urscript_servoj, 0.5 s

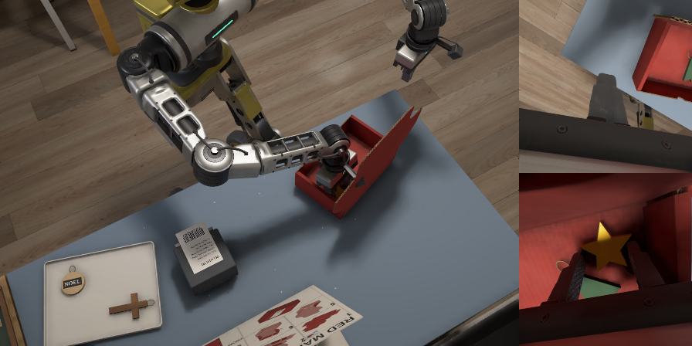R joints 85 16 -98 76 77 -74 65, 538 -47 19, 21 0 -98, -3 -100 0, 52. L joints 117 36 -111 76 112 -92 34, 521 230 213, -1 0 -100, -2 -100 0, 0. Torso joints 349. Base. Camera 792 -608 1235, -33 34 -88, 76 65 -4
servoj([1.4892, 0.2771, -1.7139, 1.3331, 1.3431, -1.2968, 1.1336]) # right
rq_move(134) # right
servoj([2.0368, 0.6307, -1.9369, 1.3210, 1.9508, -1.5973, 0.6013]) # left
rq_move(255) # left
set_torso([0.349])
set_base([0.000, 0.000, 0.0000])

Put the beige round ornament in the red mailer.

servoj([1.5345, 0.2962, -1.6818, 1.3762, 1.3711, -1.3517, 1.1411]) # right
rq_move(133) # right
servoj([2.0372, 0.6309, -1.9369, 1.3219, 1.9510, -1.5971, 0.6016]) # left
set_base([0.000, 0.000, 0.0003])
